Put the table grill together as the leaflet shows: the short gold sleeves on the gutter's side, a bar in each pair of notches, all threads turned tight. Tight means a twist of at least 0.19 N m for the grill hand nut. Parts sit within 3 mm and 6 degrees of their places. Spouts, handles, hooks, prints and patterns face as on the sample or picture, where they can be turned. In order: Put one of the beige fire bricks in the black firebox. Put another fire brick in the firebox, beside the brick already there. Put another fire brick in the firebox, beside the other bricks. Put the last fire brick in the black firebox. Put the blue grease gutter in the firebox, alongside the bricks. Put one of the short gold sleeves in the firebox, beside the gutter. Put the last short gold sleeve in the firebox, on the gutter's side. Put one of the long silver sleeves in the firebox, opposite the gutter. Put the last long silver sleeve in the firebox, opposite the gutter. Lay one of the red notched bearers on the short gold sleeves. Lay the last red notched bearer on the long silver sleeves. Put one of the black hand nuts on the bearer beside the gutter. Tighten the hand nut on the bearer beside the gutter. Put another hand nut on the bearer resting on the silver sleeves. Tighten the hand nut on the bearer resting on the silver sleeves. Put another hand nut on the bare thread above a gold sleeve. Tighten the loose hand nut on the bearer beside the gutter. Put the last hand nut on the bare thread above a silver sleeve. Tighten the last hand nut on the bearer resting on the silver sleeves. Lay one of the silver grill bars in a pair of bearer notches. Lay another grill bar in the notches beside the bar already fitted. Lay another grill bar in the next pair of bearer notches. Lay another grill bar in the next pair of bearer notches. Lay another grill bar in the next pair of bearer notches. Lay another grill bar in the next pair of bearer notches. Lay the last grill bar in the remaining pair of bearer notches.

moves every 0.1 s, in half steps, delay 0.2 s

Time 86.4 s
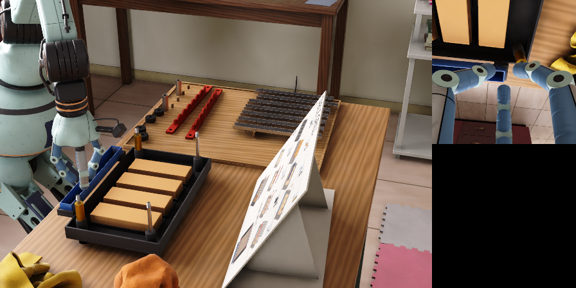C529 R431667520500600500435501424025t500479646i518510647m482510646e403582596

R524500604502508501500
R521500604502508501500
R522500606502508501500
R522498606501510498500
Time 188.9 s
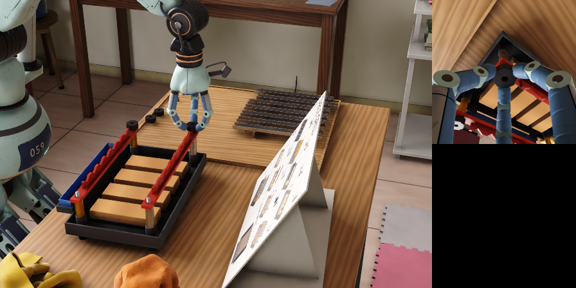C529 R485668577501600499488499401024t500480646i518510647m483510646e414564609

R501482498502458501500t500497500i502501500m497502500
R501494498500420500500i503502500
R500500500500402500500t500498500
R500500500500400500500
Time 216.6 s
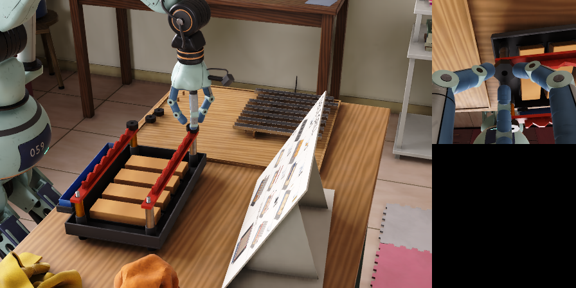C529 R485666577500600500428500431027t500479647i519511647m481511647e414564608

R500502500500400500500
R500500500500398500500
R500500500500398500500
R500500500500398500500
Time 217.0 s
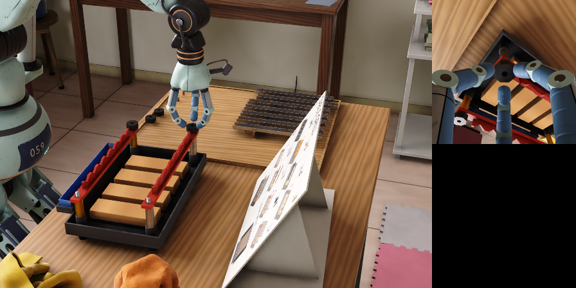C529 R485666577500600500495500400028t500478647i519511646m481511646e414564608

R500500500500400500500
R500500500500398500500
R500500500500400500500
R500500500499398502500
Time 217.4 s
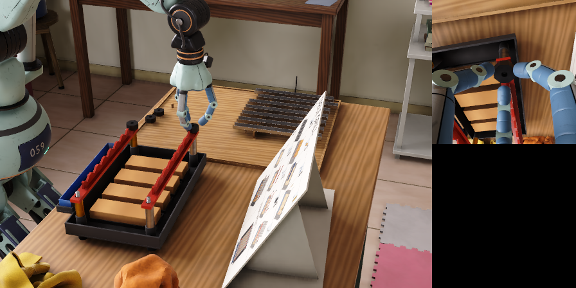C529 R485666577500600500558500419028t500478647i519511646m481511646e414564609

R500500500499404502500
R500500500500440500500
hold
hold
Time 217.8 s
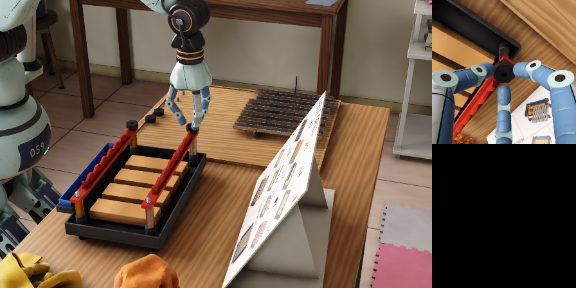C529 R485666577500600499598500480028t500478647i519511646m481511646e414564609

hold
R500504500t500505500i496498500m504498500
R500508500500506500500
R500508500500544500500t500505500i496498500m504498500
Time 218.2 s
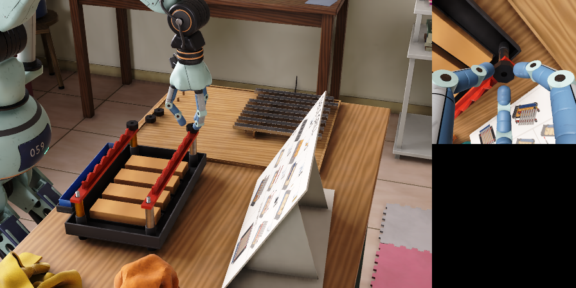C529 R485666577501600500600499497027t500478647i519511646m481511646e414564609

R500504500500582500500t500502499i497499499m502498499
R500502500500600500500t500505497i494497497m505496497
R501504498500606500500t500506498i492497497m506495497
R500504500502608501500t500505498i493497497m506495497
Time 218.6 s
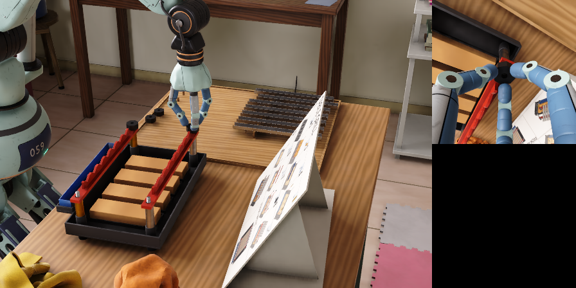C529 R485667577500600499595499467020t500483647i516508646m485510646e414564608

R499504502500600500500t500505498i492497497m507494497
R500504500500564500500t500505498i490497496m508494496
R498504499500524500500t500506497i488498495m509492495
Rt500506497i487498494
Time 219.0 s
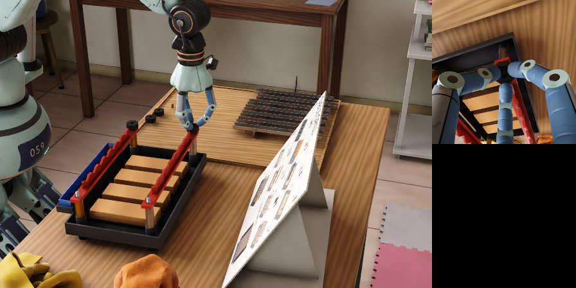C529 R485667577500600499541499409016t500486645i517504646m487511646e415564608

Rt500507497i485498494m510490494
Ri486496494m511490494
R499500502t500503498i491499496m506493496
R499496502t500495500i499503499m498497499
Rt500489502i505507501m492501501
R498496499t500489502i506508501m491502501
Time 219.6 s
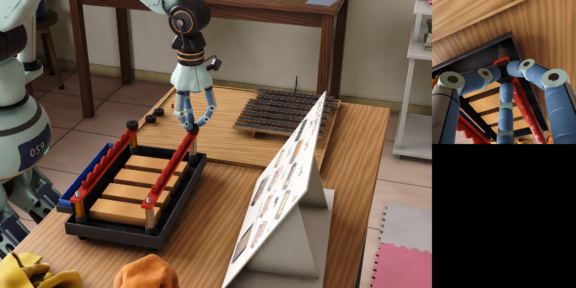C529 R485667577500600499536500407016t500486645i517503646m487511646e415564608

Ri505507501
R500502500i502504500m497501500
R500514500i500502500
R500524500
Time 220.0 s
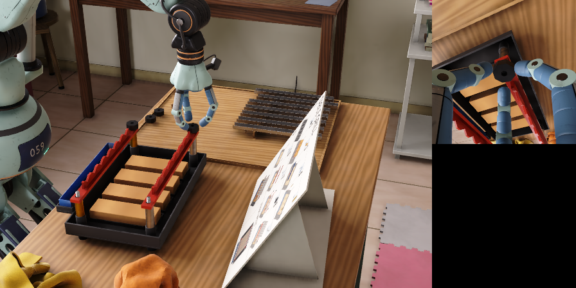C529 R485666577500600500536500407033t500475647i522512647m479513647e414564608

R500518500
hold
hold
Rt500506500i495497500m505498500
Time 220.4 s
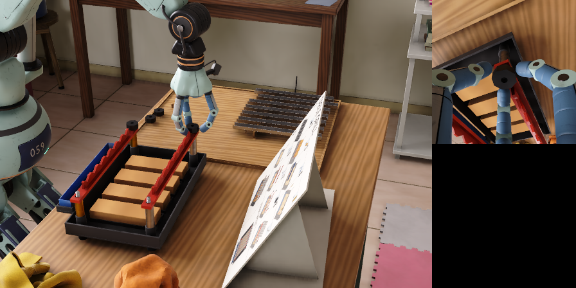C529 R485670577500600500536500407034t500475647i522513646m478512646e415565608

Rt500512500i490494500m510495500
Rt500512500i490494500m510494500
Rt500505497i493496496m506496497
Rt500517490i478487485m521487486
Rt500528481i466480471m533480472
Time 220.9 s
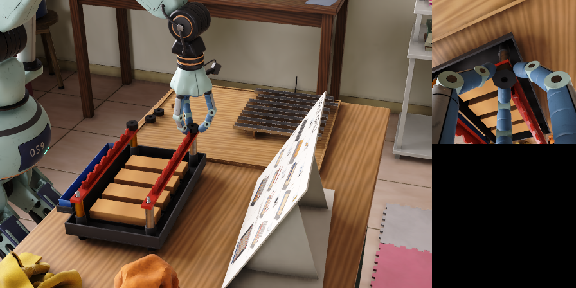C529 R485669577500600500536500407025t500481649i518511649m482511648e415565608

R500500500500504500500t500525485i470482478m529483478
R500500500500520500500t500522488i474483482m526484482
R500500500500538500500t500522488m525484482
R500500500500546500500
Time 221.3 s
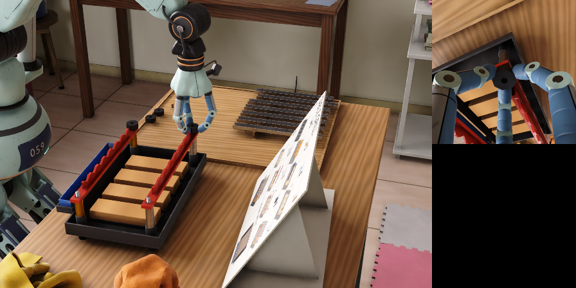C529 R485670577500600500534500406022t500482646i517511646m484511646e415565608

R502500501500548500500t500525486i469483478m527480479
R502502501500548500500t500528483i465482474m529478476
R502502501498548499500t500530480i462481469m531475471
R503502500498548499500
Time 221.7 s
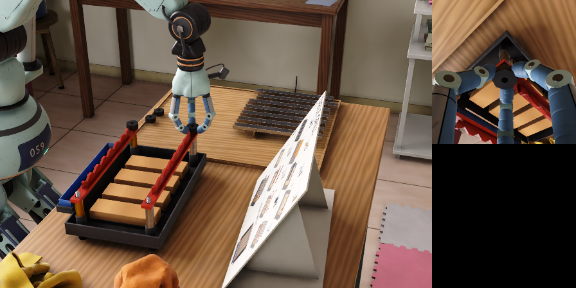C529 R484670577500600500500500400022t500482646i519508646m486512646e416565608

R503502500500548500500i462482470m530474472
R503502500500548500500m529474472
R503502500500548500500
R501500498500548500500t500529481i461483469m528472472
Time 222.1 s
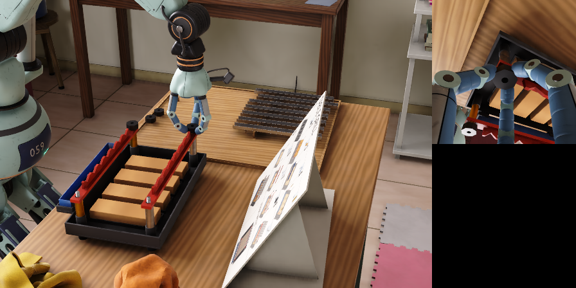C529 R484670577500600500466500406022t500482646i519508646m487513645e416565608

R501500498500550500500
R503500500500550500500i460485470m526471473
R503500500500546500500
R503500497500530500500t501530481i459487470m525469473
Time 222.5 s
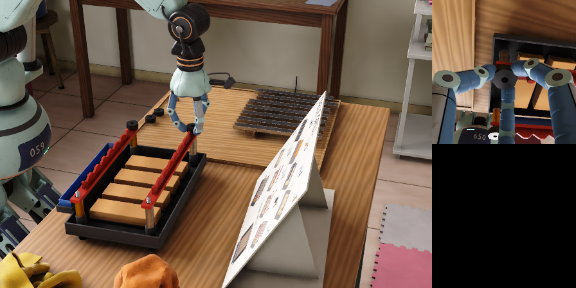C529 R484670577500600500435500424022t500481646i520506646m488514645e415565608

hold
Rt501530481i458489469m524467472
hold
Rt501530481i457490469m524466472
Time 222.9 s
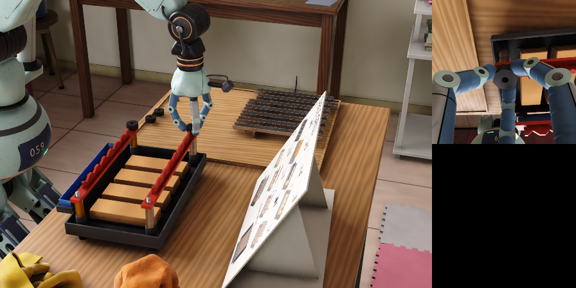C529 R484670578500600500424500435022t500481646i520506646m488514645e415565608

hold
R503500497500506500500
R503500497500520500500t501530481i457491469m524466472
R501500496500532500500t501529482i456491469m528475474
R500500497500524500500t501529482i457489469m531482475
